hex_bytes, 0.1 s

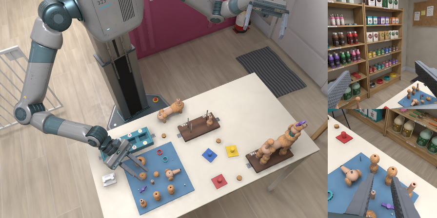R -175 1059 348, 65 63 -42, -54 0 -84, 35. L 336 679 781, -32 7 -94, -94 -13 31, 128. Base. Camera 2018, -7 84 54, 100 8 0

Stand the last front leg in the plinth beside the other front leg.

7C18E582B7B1811839B4B800800800800800800000800800800
